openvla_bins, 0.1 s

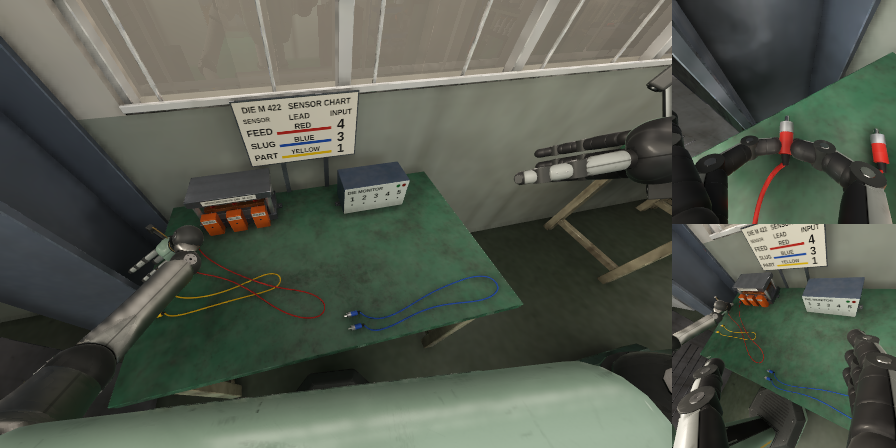R 324 -86 357, -63 2 78, 75 -27 61, 126, tips 0 -75 145, 23 74 147, 0 74 147, -23 74 147. L -605 101 796, -75 25 61, 34 -64 69, 8, tips 0 15 128, 23 -103 129, 0 -10 131, -23 -102 130. Base. Camera 719, 0 -63 -77

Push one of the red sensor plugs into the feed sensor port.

128 128 128 128 128 128 255 128 128 128 128 128 128 128 128 128 128 128 128 137 125 125 128 136 138 0 128 128 128 128 128 128 128 128 128 128 128 128 128 128 128
